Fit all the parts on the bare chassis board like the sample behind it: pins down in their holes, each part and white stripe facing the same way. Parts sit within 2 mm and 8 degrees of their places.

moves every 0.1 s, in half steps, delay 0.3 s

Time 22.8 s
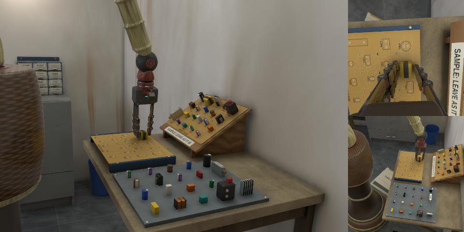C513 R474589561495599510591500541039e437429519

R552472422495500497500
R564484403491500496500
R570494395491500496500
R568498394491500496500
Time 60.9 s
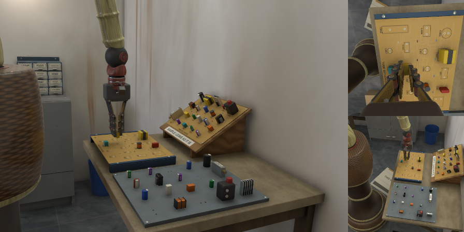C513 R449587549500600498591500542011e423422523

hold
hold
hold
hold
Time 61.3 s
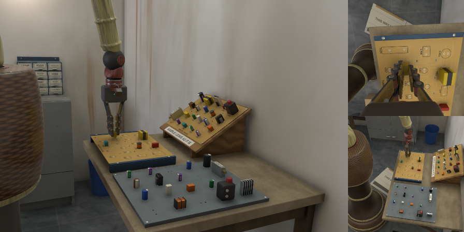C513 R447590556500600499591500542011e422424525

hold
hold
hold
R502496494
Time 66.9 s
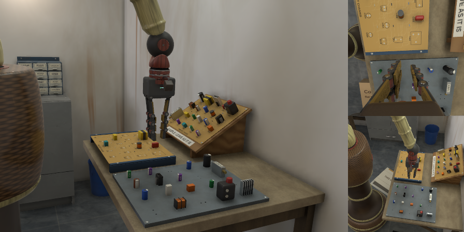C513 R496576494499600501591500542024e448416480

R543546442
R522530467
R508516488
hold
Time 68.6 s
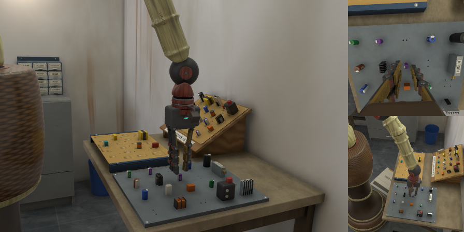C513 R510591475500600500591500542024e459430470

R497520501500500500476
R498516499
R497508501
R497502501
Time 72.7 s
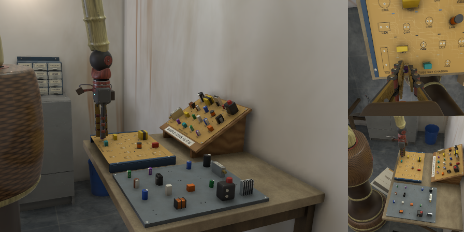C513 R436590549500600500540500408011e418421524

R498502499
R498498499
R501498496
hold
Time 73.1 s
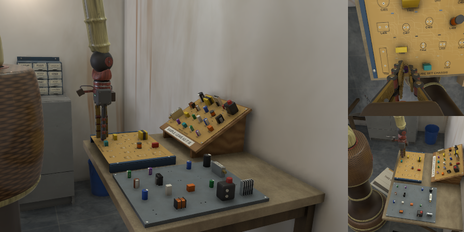C513 R437591548500600500540500409011e418422525

R502498497
R503498499
R502498501
R500502500
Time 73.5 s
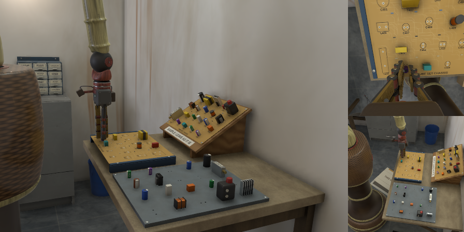C513 R437591548500600500540500409011e419422525

R498506499
R499506497
hold
hold
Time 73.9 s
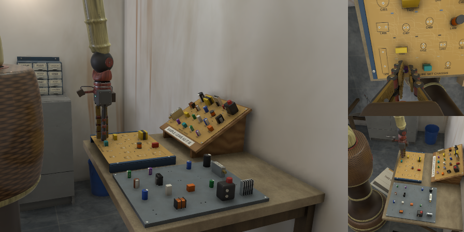C513 R437592548500600499540499409010e419423525

R499498497
hold
hold
hold
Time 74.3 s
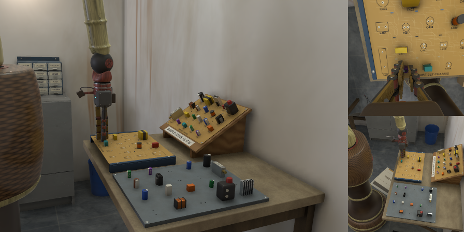C513 R437592548500600500540500409010e419423525

R499496497
hold
hold
hold
R499498497500500500512
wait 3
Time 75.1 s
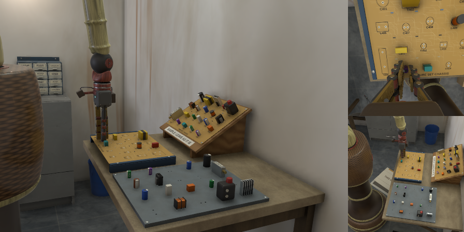C513 R437592548500600500540500409010e419423525

hold
hold
hold
R499494497
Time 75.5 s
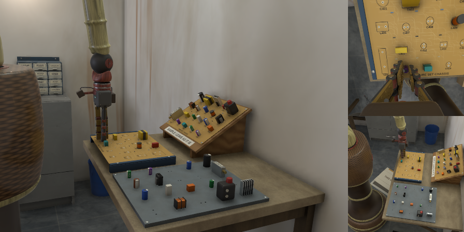C513 R437593548500600499541499409020e419423525

R499492497
R499482497
R499470497500500500503
R504462493
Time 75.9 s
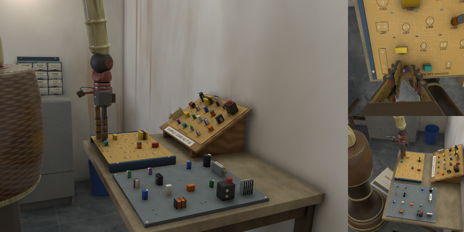C513 R437592548500600499540499409023e419423525

R513460484
R533464462
R558470438
R575482416
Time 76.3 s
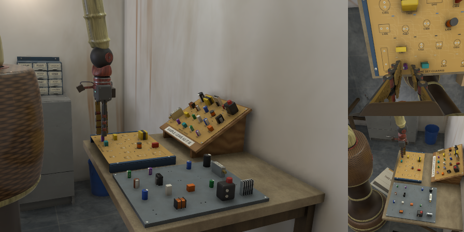C513 R438585547500600499540499409026e418417521

R586490406500498500500
R588496400
R588498400
R587498402
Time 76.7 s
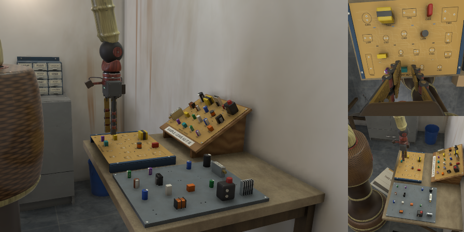C513 R453581531500600500541500409026e427414509

R587498402
R588498400
R588498400
R589500403
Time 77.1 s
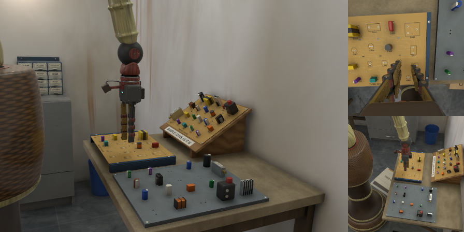C513 R472581510499600501541501409026e439415493

R589504403
R589510403
R589518403
R586524403
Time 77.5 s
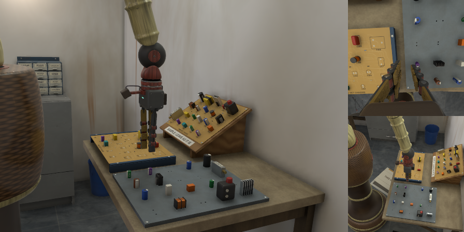C513 R491582489499600501541501409026e449418478

R585526405
R570526419
R554524440
R530516465
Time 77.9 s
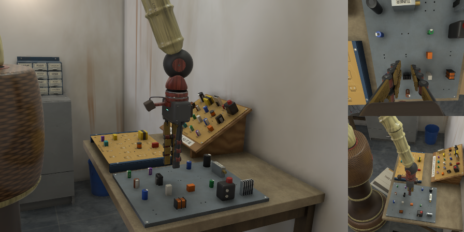C513 R510587468499600501541501409026e458427464

R512506486
R501500498
hold
hold
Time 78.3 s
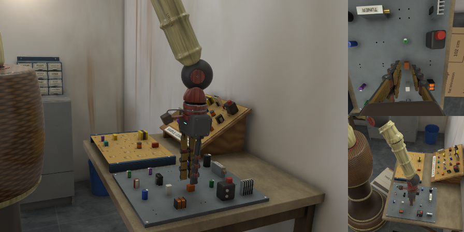C513 R518591459499600501541501409026e462433459

hold
R497504501
R497512501500498500500
R497518501
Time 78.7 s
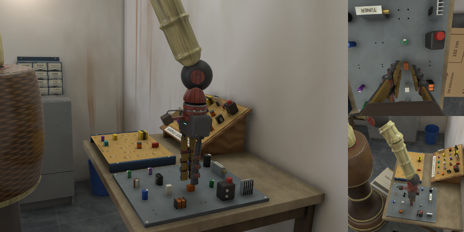C513 R518591459500600500541500409026e462434459

R497518501500500500481
R497512501
R497506501
R497502501
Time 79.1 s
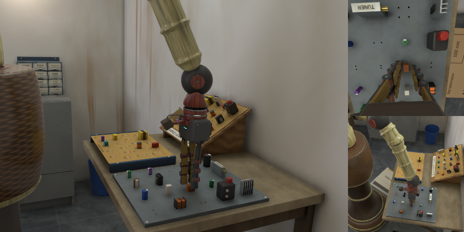C513 R518595459500600500542500409026e464437459

hold
R497498501
R498498499
R498500499
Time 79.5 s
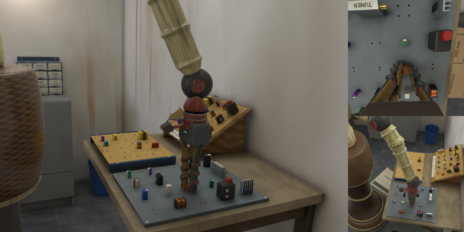C513 R518597459499600500542500409014e464438459

hold
hold
R497494501
R496486502
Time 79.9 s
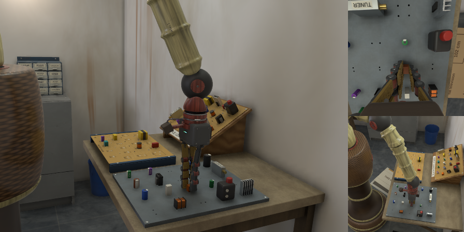C513 R518597459499600500542500409013e464439459

R491466506501506498500
R480452516500514500500
R457450536500534500500
R435456558500552500500
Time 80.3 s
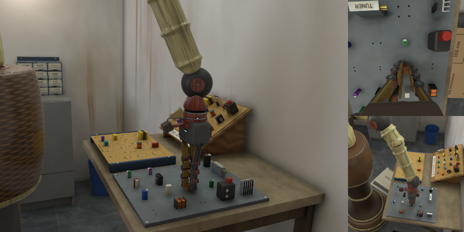C513 R518594459500600500540500408013e463436460

R422472571500566500500
R415486578500574500500
R411496580502576501500
R413498581502576501500
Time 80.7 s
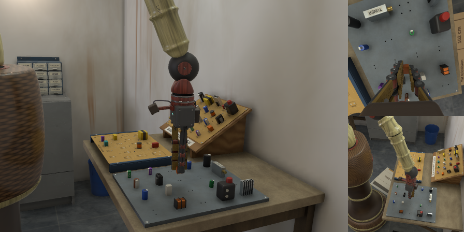C513 R506586471501600500506500400013e456425467

R412498578502576501500
R412498578502578501500
R411504580502576501500
R416510576503572499500
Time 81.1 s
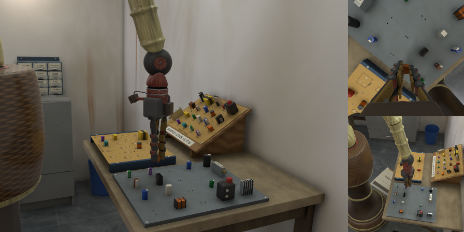C513 R487586488501600499452499413013e449420479

R432514563503560499500
R450514546503544502500
R472512524503526502500
R490506508
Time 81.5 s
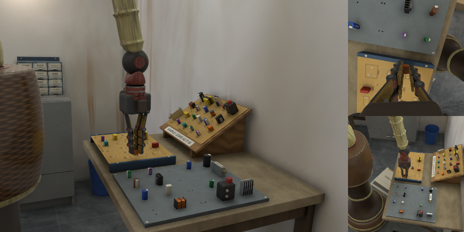C513 R470588504501600499415500448013e442420492

hold
hold
hold
hold
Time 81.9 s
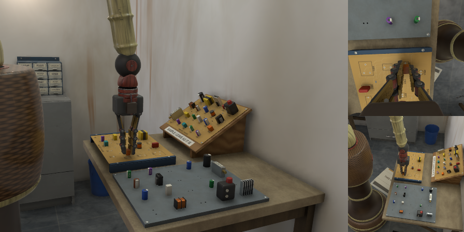C513 R467590508500600500409500458013e441421495

R498498499
R499500497
R499504497
R498504499500502500500
R497502501
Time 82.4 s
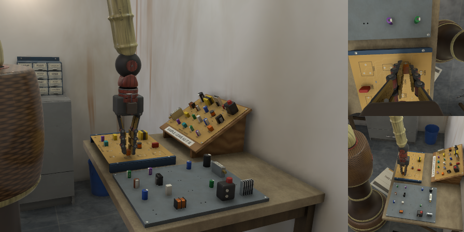C513 R467590507500600500409500458013e441421495

R497498498
R497498498
R498498496
R501498496
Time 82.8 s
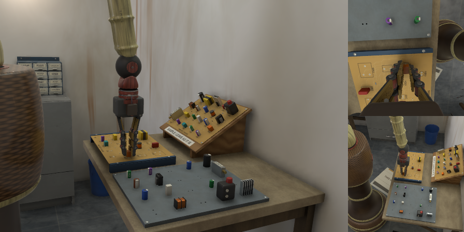C513 R467591507500600500409500459013e442422495

R501498498
R502500501
R499502502
R497506501
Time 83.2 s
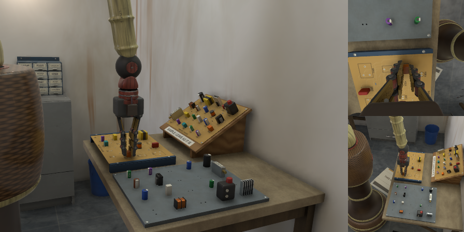C513 R467591507499600500409500459013e442422494

R497504498
hold
hold
R497500498500500500510
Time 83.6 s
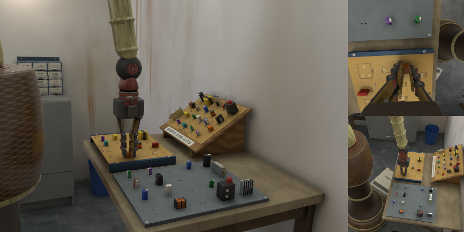C513 R467593507500600500409500459013e442423495

hold
hold
hold
R498500499
hold
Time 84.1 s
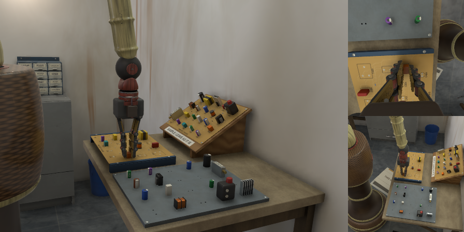C513 R467593507500600500409500459015e442423495

R498494499
R498484499
R499474497
R504460493
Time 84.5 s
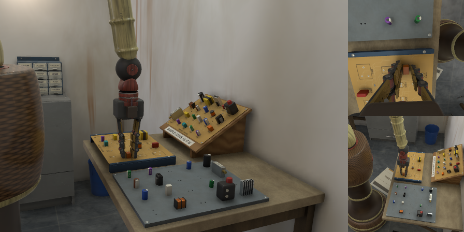C513 R467593507500600500409500459023e442423495

R514454483
R535466461
R554488437
R567504424500498500500
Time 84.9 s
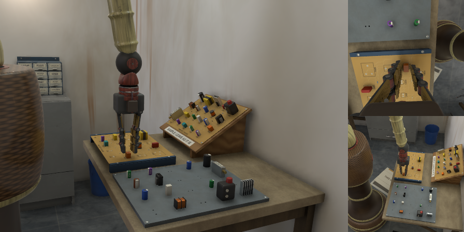C513 R469586506500600500409500459023e440417492

R570510424
R555520436
R538526453
R518520476
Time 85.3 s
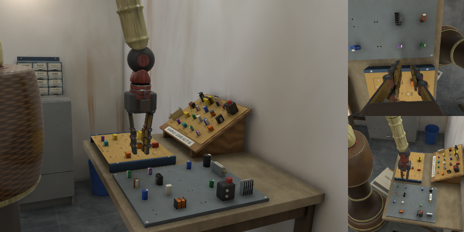C513 R482586491500600501409500458023e447419481

R504508493
R496502499
R496498499498500499500
hold
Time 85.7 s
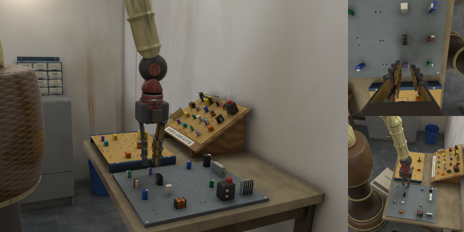C513 R488590484500600501409500458023e451424477

hold
R498506499
R498514499
R496522499
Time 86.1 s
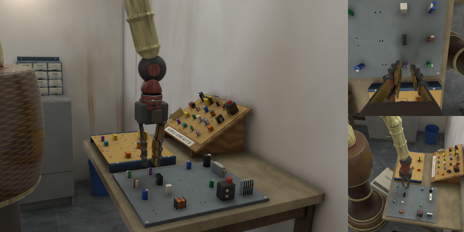C513 R488590484500600500409500458023e451424477

R497522501500500500477
R496518499
R498508499
R498502499
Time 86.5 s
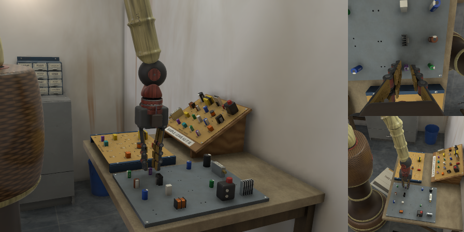C513 R488595484499600500409499458023e453428477

R497500501
hold
R497500501
hold
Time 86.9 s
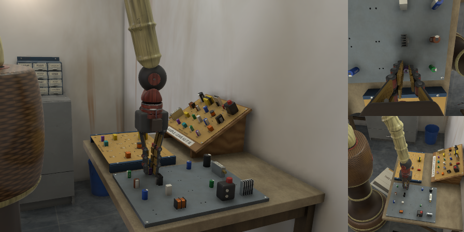C513 R488597484500600500409500458012e454430477

R497502501
hold
hold
R497494501
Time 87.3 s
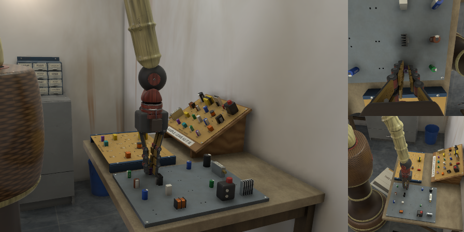C513 R488597484500600500409500458011e454430477

R497482501
R493460503500494500500
R484442509500482500500
R467440521500458500500
R448452535500436500500
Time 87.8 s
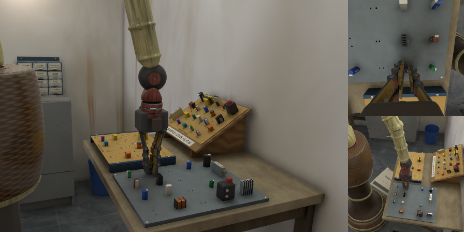C513 R488595484500600500409500458011e452426477

R437472545500420500500
R432490548500412500500
R432498548499410502500
R432500548501410503500
